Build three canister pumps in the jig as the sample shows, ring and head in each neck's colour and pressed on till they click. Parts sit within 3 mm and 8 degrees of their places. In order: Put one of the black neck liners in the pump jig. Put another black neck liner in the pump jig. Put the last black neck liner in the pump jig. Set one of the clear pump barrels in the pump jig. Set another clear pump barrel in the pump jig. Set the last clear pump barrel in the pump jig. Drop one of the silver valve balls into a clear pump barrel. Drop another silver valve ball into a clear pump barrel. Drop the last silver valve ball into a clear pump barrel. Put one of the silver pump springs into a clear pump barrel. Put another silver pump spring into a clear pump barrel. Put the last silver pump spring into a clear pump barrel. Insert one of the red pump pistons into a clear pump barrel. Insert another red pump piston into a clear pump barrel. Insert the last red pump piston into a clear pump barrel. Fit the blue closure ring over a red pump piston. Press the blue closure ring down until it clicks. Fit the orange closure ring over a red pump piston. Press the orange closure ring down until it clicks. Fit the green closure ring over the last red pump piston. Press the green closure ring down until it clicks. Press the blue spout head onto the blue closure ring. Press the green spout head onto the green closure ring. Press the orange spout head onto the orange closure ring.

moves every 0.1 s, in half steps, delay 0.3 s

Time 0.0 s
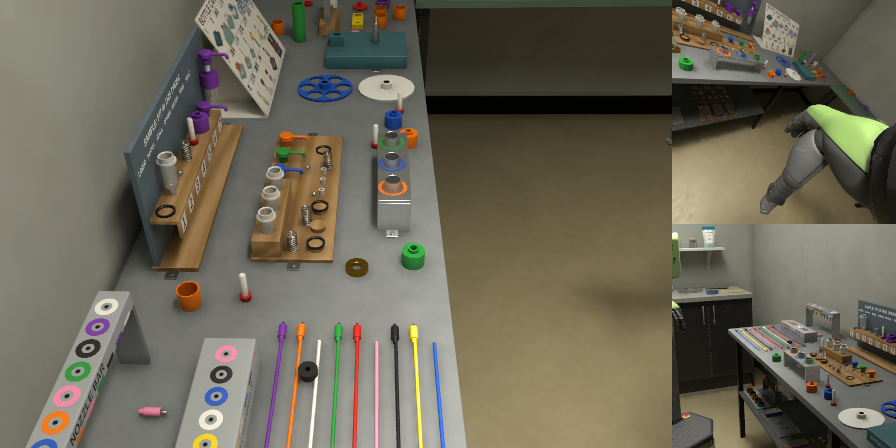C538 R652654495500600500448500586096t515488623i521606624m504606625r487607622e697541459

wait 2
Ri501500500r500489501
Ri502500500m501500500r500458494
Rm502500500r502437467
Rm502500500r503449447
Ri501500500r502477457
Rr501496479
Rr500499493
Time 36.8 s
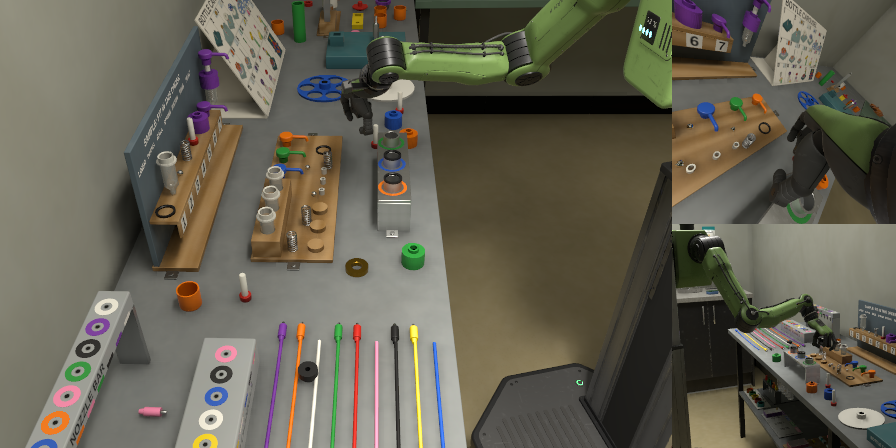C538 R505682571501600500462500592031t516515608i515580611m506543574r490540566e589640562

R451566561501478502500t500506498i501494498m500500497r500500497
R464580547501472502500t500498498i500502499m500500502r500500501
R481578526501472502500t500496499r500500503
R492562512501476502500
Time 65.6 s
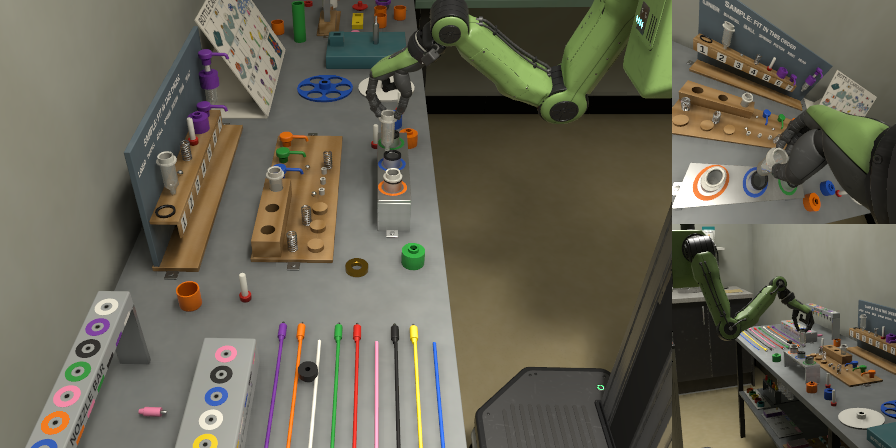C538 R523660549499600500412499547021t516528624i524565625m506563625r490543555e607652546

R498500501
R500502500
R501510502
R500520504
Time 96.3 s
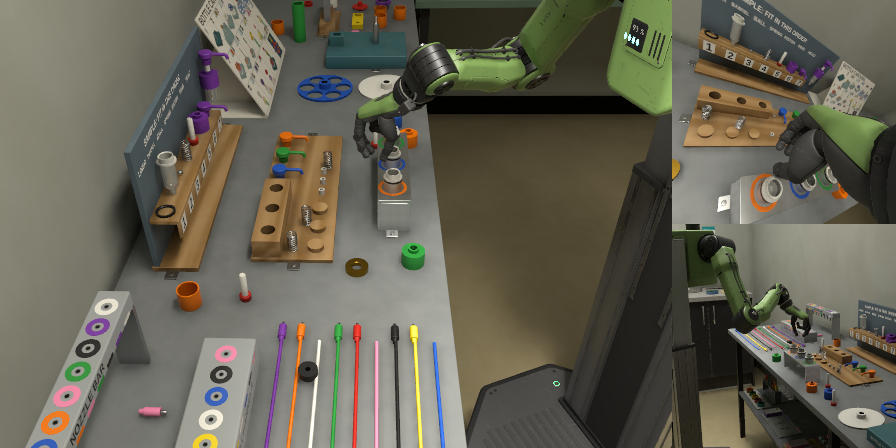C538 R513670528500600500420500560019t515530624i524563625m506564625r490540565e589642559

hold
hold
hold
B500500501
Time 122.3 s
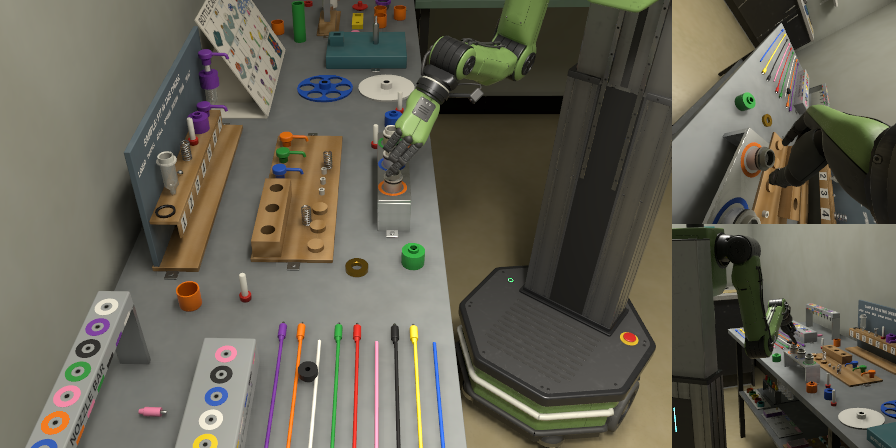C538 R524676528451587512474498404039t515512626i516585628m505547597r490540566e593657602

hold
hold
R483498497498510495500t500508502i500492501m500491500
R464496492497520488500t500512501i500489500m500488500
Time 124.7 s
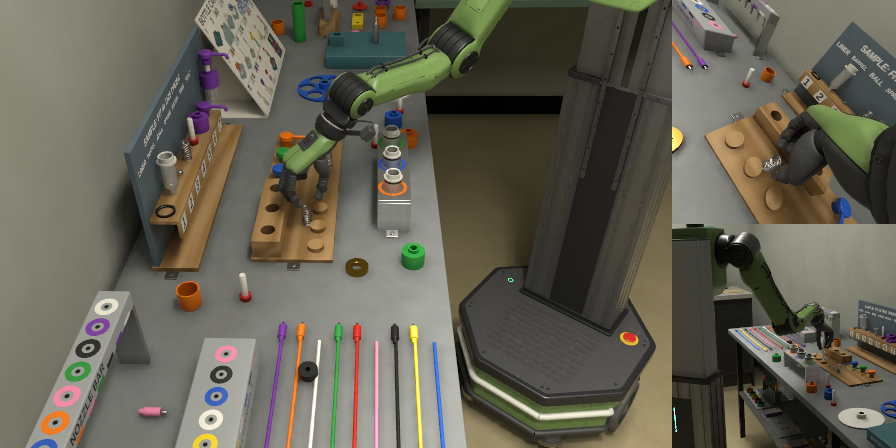C538 R481692522500600502407501464028t515525625i524568625m506568625r490540566e557644581

hold
hold
R503516501500498500500
R505530502500496500500
R505532502
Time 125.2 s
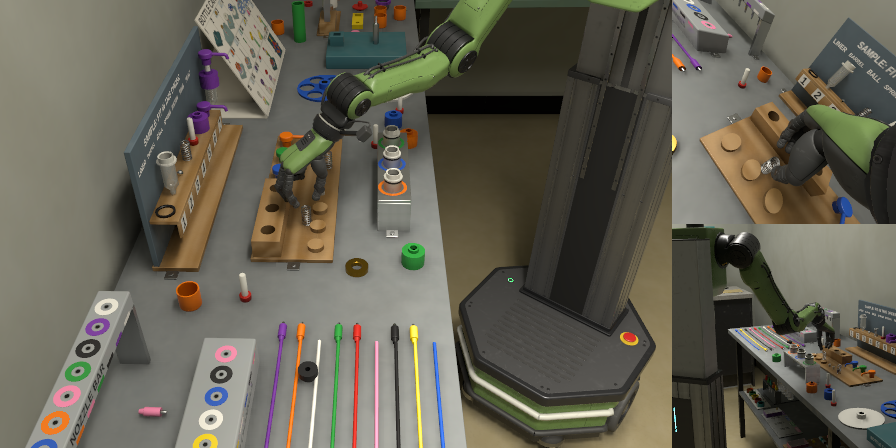C538 R480692522500600500406500467028t515525625i524568625m506568625r490540566e557643581

R501524502
R501514502500498500500
hold
hold
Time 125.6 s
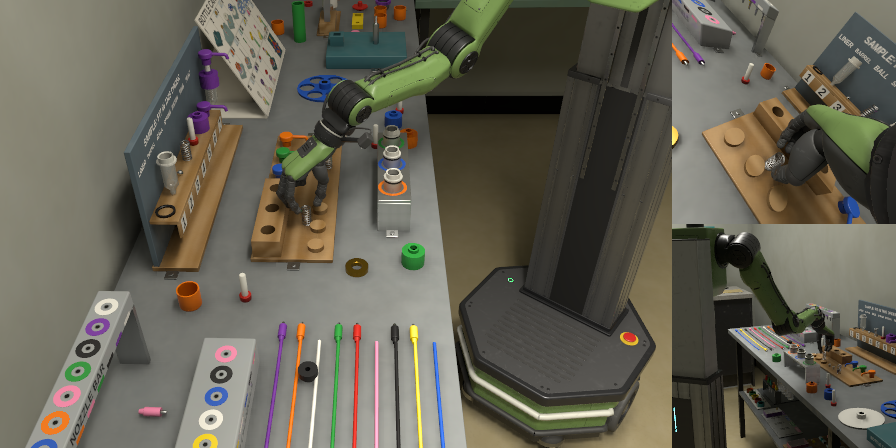C538 R480697522500600500406500466028t515525625i524568625m506568625r490540566e557644581

Rt500506500i500496500m500496500
hold
Rt500506500i500495500m500496500
Rt500505500i500495500m500496500
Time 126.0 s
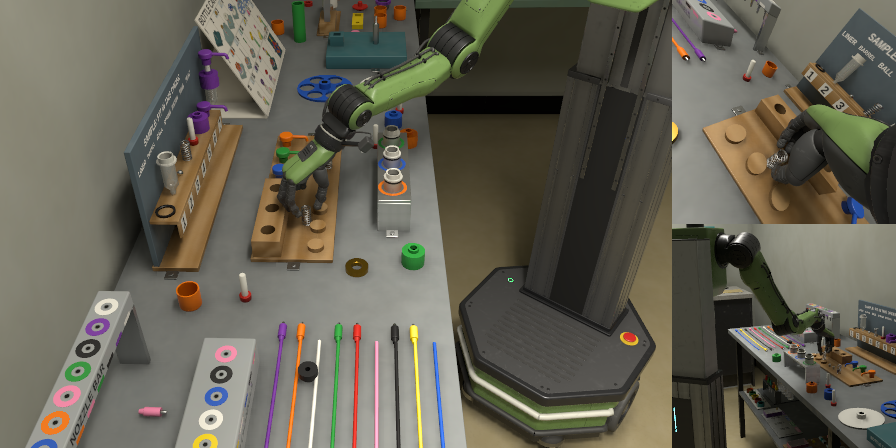C538 R480699523500600500406500465028t515525625i524568625m506568625r490540566e558644581

Rt500505500i500495500m500496500
Rt500505500i500495500m500496500
Rt500502499i500499500m500499500
Rt501507498i499497499m500498499r500500499
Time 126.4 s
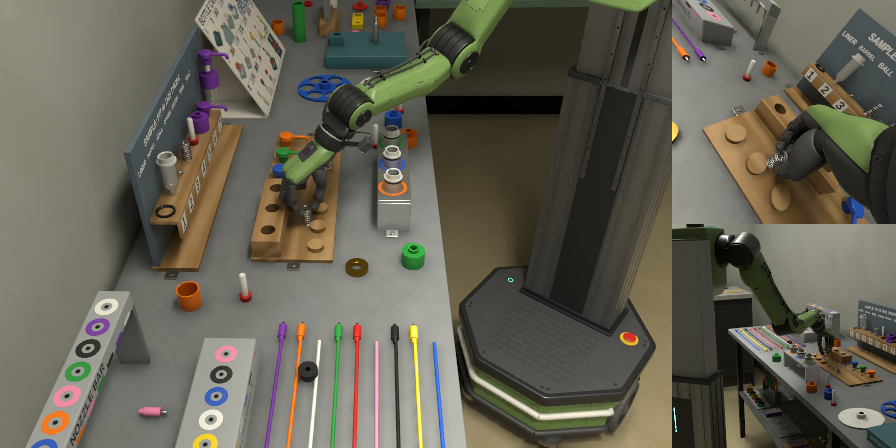C538 R480699523500600500406500465017t515531625i524563625m506564625r490540566e558644581

Rt501511496i499496498m500497498r500500497
Rt501510497
Rt501510497i499494498m500496498r500500497
Rr500500497
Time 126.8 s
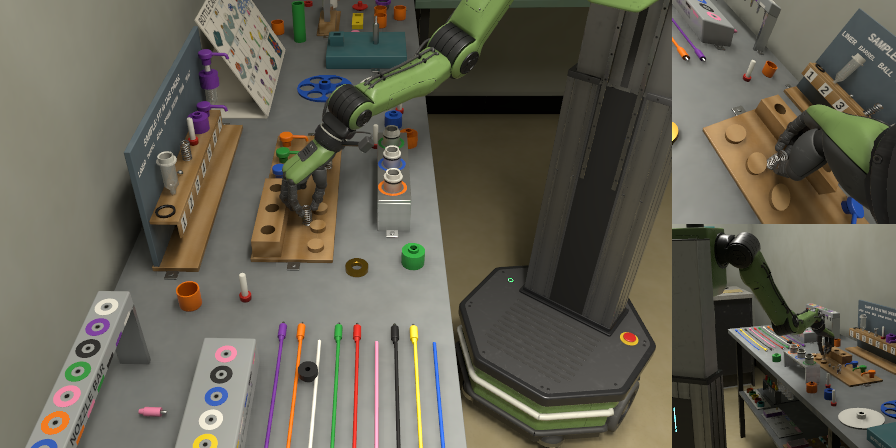C538 R480699523500600500406500465014t515532625i524561626m506562625r490540566e558644581

hold
Rt502509498r500500497
hold
R502496499r500501497
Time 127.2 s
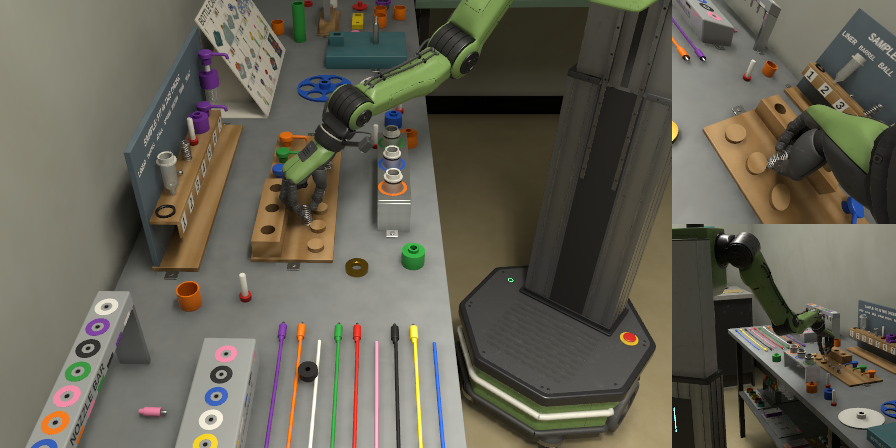C538 R480699523500600500406500465013t514534624i524561625m506562625r490540562e558644581

R509472505500502500500
R522446514500506500500
R546432530500508500500r500501498
R572432543500506500500
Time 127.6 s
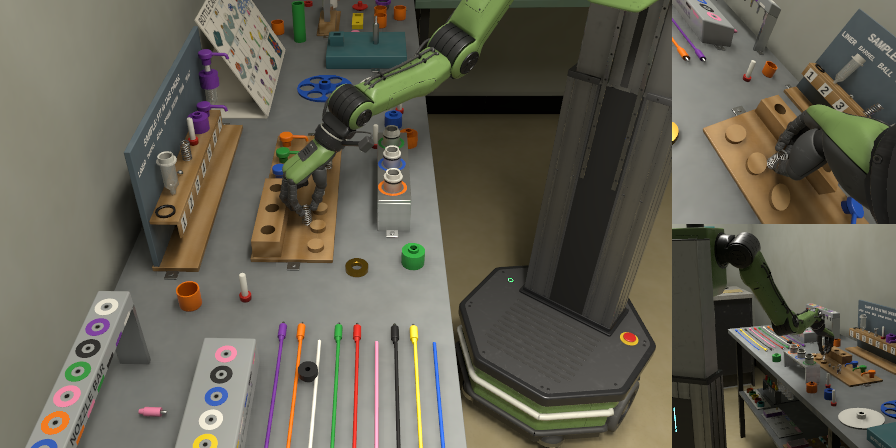C538 R481698523500600500406500465013t515534625i524561625m507562625r490541558e558644581

R586438551500506500500
R592444553500506500500
R592448555
R594450554502504499500
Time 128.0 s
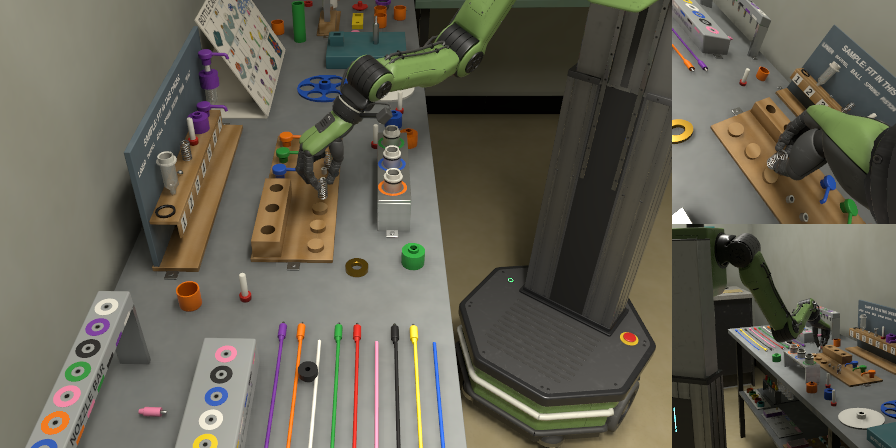C538 R489686528500600500405500469013t515534625i524561625m507562625r490542556e562647590

R592450555
R592454553499502498500
R577472545
R559492533501498497500
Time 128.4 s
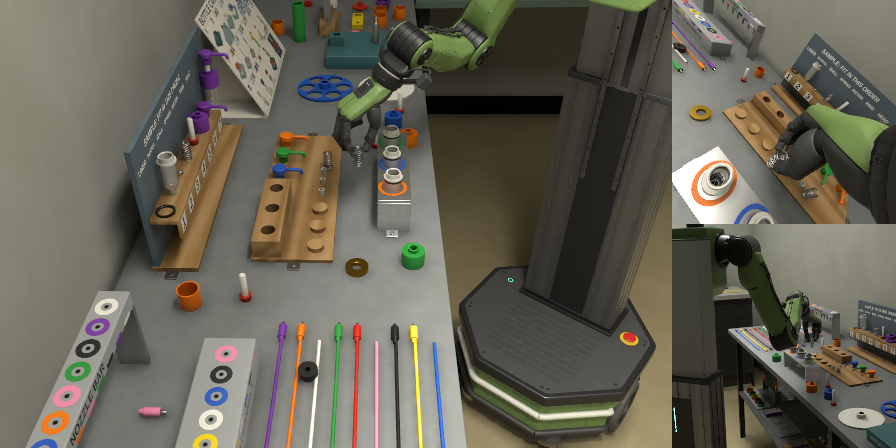C538 R510674541499600500404499472013t515534625i524561625m507562625r490542556e570651605

R531504517
R513504505
hold
hold
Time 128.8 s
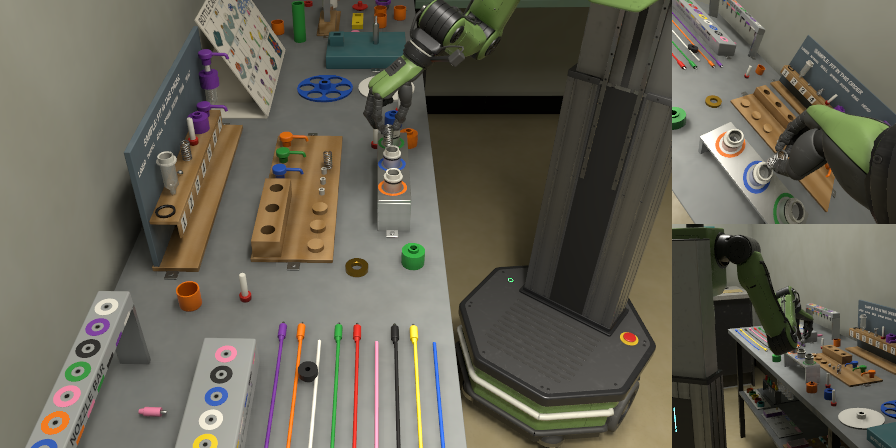C538 R523669549499600500404499472013t515534625i524561625m507562625r490542556e577650617

R502510499501502497500
R504520498499504494500
R504524498500502496500
R502522499501498497500
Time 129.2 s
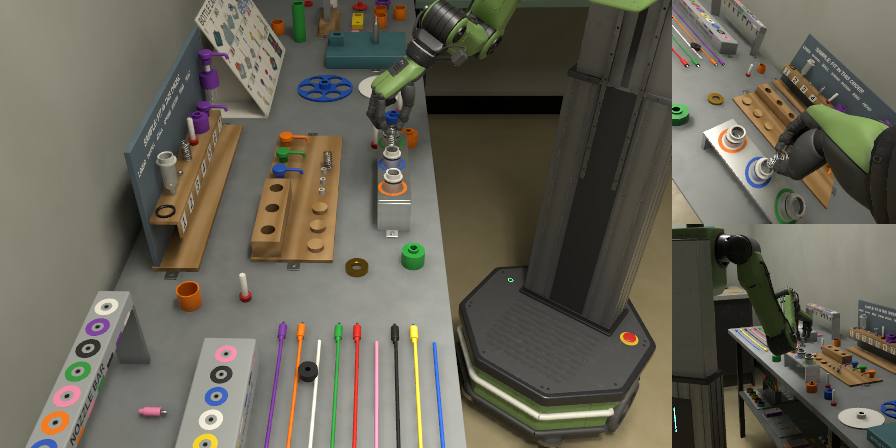C538 R525669550500600500404500472013t515534625i524561625m507562625r490542556e578650618

R500522500500496500500
R500522500500496500500
R500522500500496500500
R500520500500496500500
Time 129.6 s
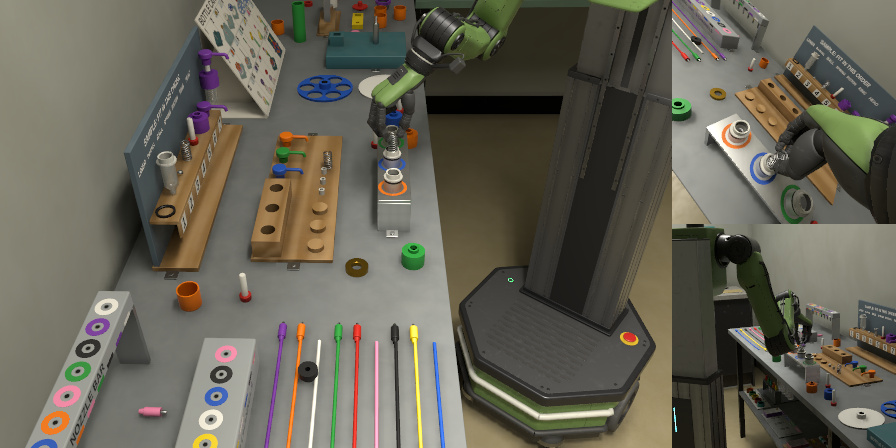C538 R525673550503600501404503473013t515534625i524561625m507562625r490542556e580651618

R500514500
hold
hold
hold
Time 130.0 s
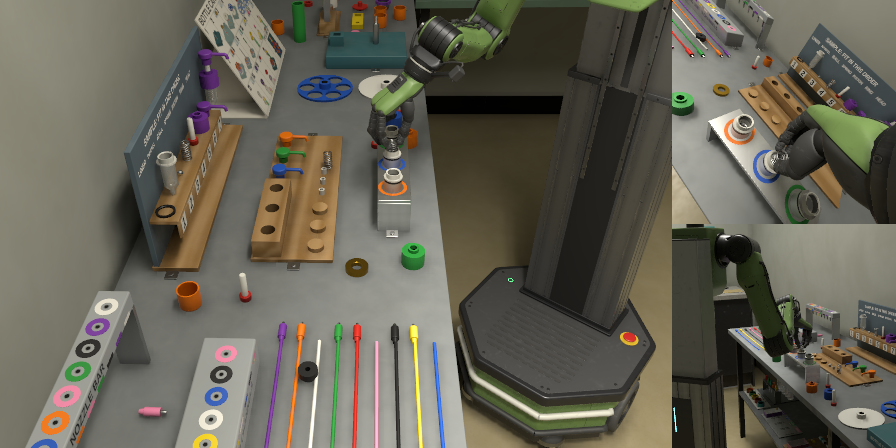C538 R525678550503600501405503470013t515534625i524561625m507562625r490542556e582651619

Rt501505499i499497500m500498500
R500498500t500501500i500499500m500499500
Rt500498500i500501500m500502500
R498494501500502500500t500501500i500500499m500500499
R492484506500508500500t500500499i500501500m500501500
